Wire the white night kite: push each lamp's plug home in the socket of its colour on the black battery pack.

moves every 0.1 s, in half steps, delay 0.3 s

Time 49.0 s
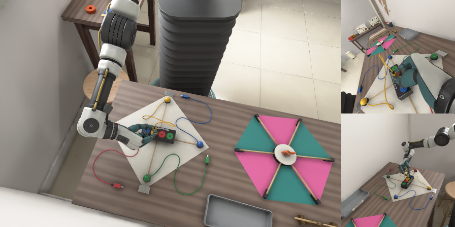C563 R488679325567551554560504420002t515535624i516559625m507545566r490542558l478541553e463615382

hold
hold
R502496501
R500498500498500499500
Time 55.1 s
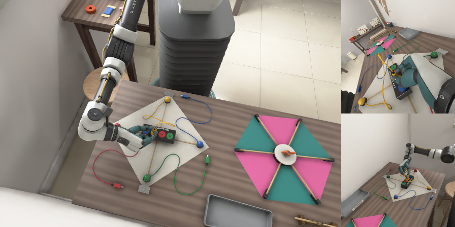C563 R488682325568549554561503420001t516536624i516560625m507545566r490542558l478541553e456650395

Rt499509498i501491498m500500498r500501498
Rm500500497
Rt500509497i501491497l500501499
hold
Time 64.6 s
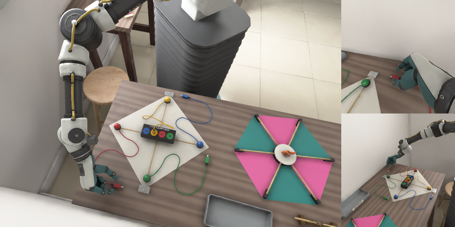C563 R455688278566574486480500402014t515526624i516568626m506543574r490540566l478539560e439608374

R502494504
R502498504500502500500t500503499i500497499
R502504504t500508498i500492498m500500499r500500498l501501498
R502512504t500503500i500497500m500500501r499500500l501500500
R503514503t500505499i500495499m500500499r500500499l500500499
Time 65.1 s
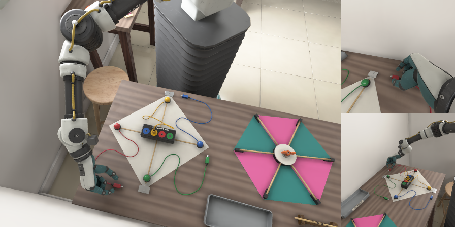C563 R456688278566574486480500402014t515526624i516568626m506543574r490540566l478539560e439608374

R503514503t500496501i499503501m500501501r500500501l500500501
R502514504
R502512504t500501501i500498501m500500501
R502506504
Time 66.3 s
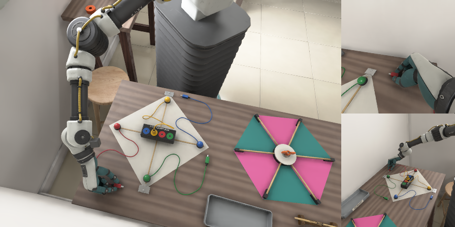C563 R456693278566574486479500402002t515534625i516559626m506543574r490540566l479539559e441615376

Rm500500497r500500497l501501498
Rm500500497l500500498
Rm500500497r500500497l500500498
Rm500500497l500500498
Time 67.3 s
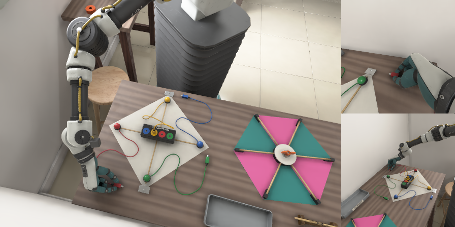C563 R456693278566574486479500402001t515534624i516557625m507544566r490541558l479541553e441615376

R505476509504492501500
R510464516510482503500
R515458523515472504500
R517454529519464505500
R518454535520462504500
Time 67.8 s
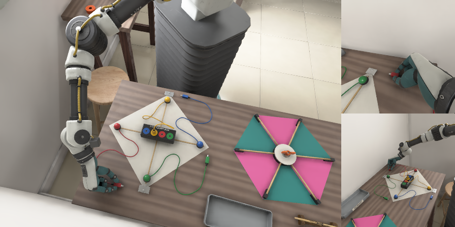C563 R456692278565575488481501402001t515535624i516558625m507545563r490542556l478542551e440613375

R519456541522464505500
R517456542521464506500
R519454544521462506500
R519452546521462506500
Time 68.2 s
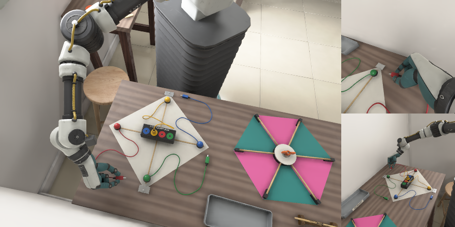C563 R459685283564576510501512401001t515535624i516558625m507545562r490542556l478542551e440607372

R522452549521462506500
R525454549521462506500
R529456550519462508500
R534460550519462508500
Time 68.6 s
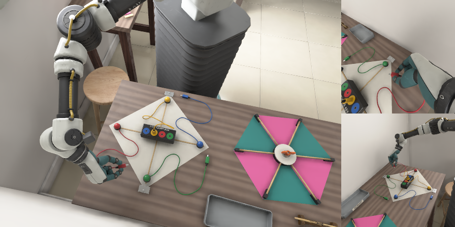C563 R462678292556576534523525406001t515535624i516558625m507545562r490542556l478542551e440602370

R541464554520462511500
R549470557520462511500
R559478561517462514500
R569484564514462514500
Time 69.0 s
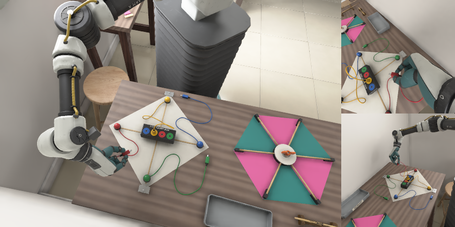C563 R466670300541572555543538418001t515535624i516558625m507545562r490542556l478542551e441598369

R584494571511462514500
R594500578510464516500
R599508585506466515500
R597510586500468516500
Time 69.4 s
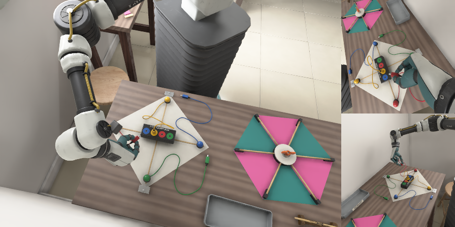C563 R475667311520568571557551436001t515535624i516558625m507545562r490542556l478542551e441598368

R596514588494470513500
R594516584488472511500
R591516571480474509500
R587516552470480509500
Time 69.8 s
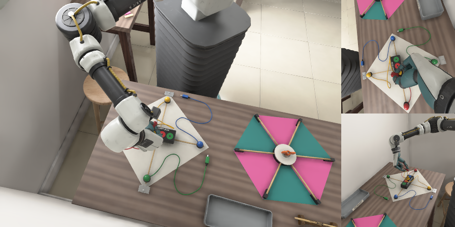C563 R492668326496565576564560452001t515535624i516558625m507545562r490542556l478542551e441601369

R572510522462486508500
R558506498458494507500
R542502480458498507500
R528500471458500507500
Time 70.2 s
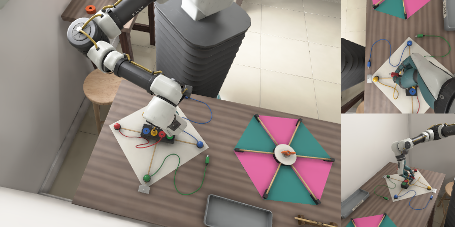C563 R508672338479573566568559456001t515535624i516558625m507545562r490542556l478542551e443616372

R516498467457500509500
R506496464457502512500
R498496465456502513500
R491494467457502514500
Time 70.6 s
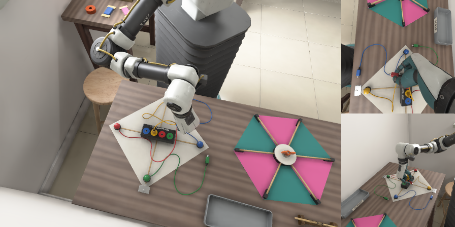C563 R517673335474586544566549444001t515535624i516558625m507545562r490542556l478542551e453637378

R485494470459500516500
R481494472459502516500
R480496474459502516500
R479498478459502516500
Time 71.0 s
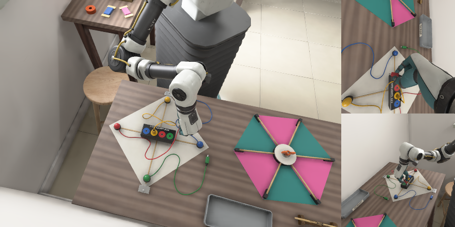C563 R516673328468593520562537431001t515535624i516558625m507545562r490542556l478542551e463650385

R478498482459502519500
R476500488459504519500
R473504499459506519500
R467508509459506519500
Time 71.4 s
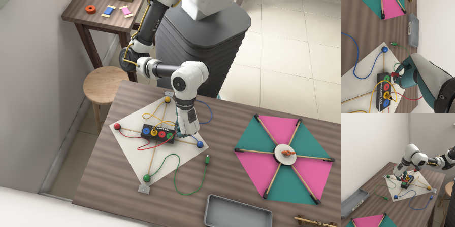C563 R512673322459591496559523422001t515535624i516558625m507545562r490542556l478542551e470658393

R462510521461506520500
R460512530465504521500
R466518532469502519500
R475524531477500515500
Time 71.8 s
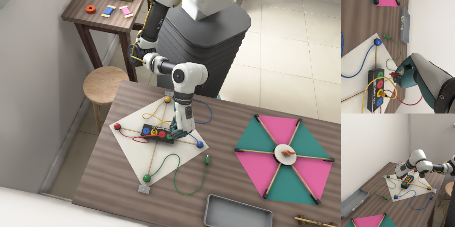C563 R507673320449582476554509416001t515535624i516558625m507545562r490542556l478542551e475664408

R487522523487500510500
R496514512493500505500
R500506503
hold
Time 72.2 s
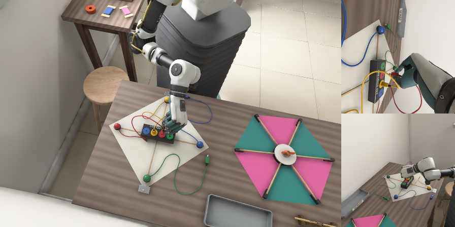C563 R500676325439569461552499415001t515535624i516558625m507545562r490542556l478542551e474663426

hold
hold
hold
hold
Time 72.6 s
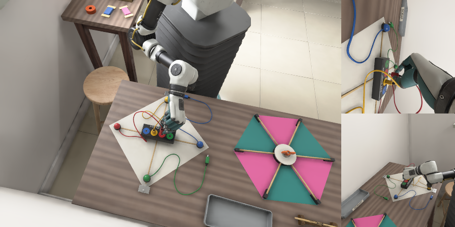C563 R499679326438567459552497415001t515535624i516558625m507545562r490542556l478542551e473662430

R504498498
hold
hold
R503498500
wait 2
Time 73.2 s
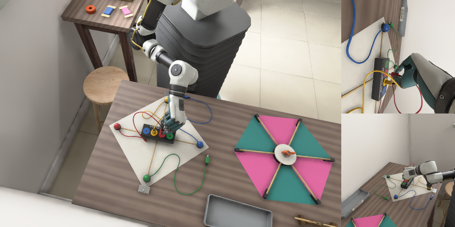C563 R499679326438567459552497415001t515535624i516558625m507545562r490542556l478542551e474663429

R502500501
R500504500502500501500
R500508500
R500510500
R502510501
R502510501
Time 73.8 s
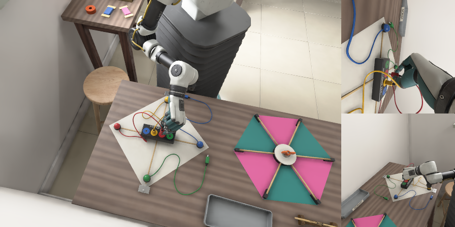C563 R499679326438567460552497415001t515535624i516558625m507545562r490542556l478542551e474663429

R502510501
R502510501
R502512501
R500516503
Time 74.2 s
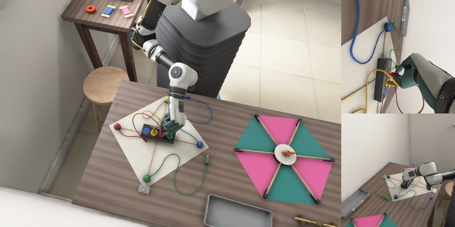C563 R499682326437567460552498415001t515535624i516558625m507545562r490542556l478542551e474663430

R500498500
R499492502
Rt502511497i502487496r500501499
hold
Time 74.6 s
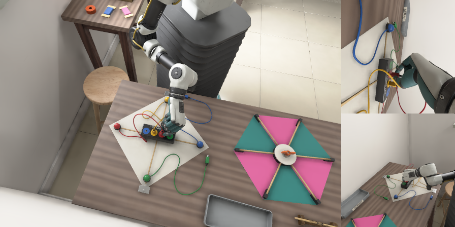C563 R499683326437567459553498415001t514535624i516558625m507545562r490542556l478542551e474663431

hold
hold
R502496501t501516494i503483493m500500501
R500500503t502524491i505476489r500500501
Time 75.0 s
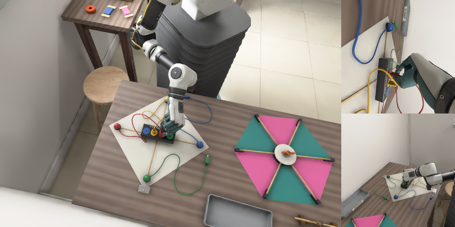C563 R499682326437567460552498415001t516535624i516558626m507545562r490543556l478542551e474662430

R502504504t502525490i505475488
R501510506i505475488
R499512504
R496516505r500500499
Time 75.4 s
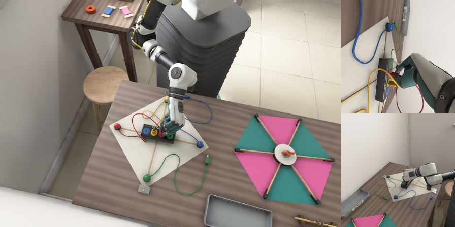C563 R499683326437567460552498415001t516535624i516557625m507545563r490543556l478542551e474662430

R496520505
R495522506
R495520506
R494522508
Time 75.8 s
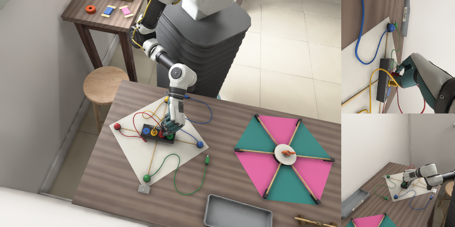C563 R499684326438566459553497415000t514536624i516558626m507545563r490543556l478542551e474662431

R492526507
R491530508
R490534510
R501498498500500500500
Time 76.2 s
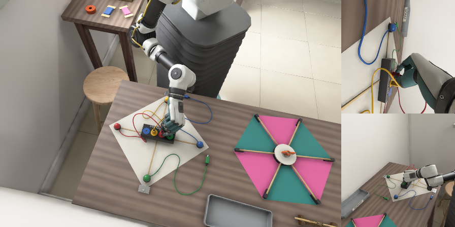C563 R499684327438566458553496415000t513538623i516559626m507545563r490543556l478542551e474662432

R501496496504502501500
hold
R500502500504500501500
hold
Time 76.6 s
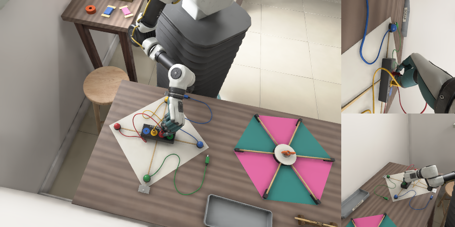C563 R499684327438566457553495415000t513538623i515560626m507545563r490543556l478542551e473662433

hold
R499500502504502501500i505473488
Rt504519492i504477490m500500501r500500501l500499501
R499498502t503507498i502489496m500499505r500499504l501499503
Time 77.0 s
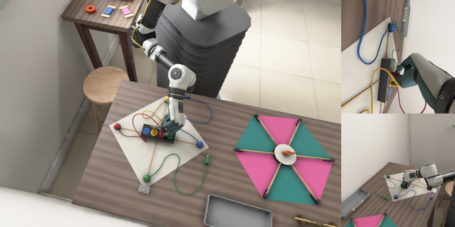C563 R499684326438566458553496415000t513537623i516559626m507545563r490543556l478542551e474662432

Rt501496500i499501499m500499509r500498508l500499505
Rt500493501i498504500m499501507r500499505l501498505
Rt500493501i498504500m500500502l500499503
R502498501500500500500m500500502r500500502l500500502
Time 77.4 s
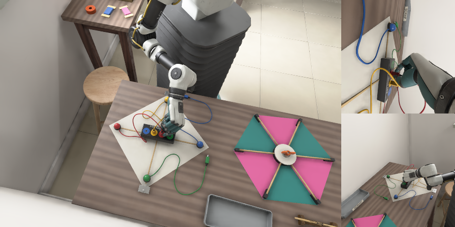C563 R499684326437567460552498415000t515537624i517560626m507544566r490542558l478541553e474662431

Rt500499500m500500502l500500502
Rr500500502
R504492501i500499500m500500502r500500502
R509482505l501500501
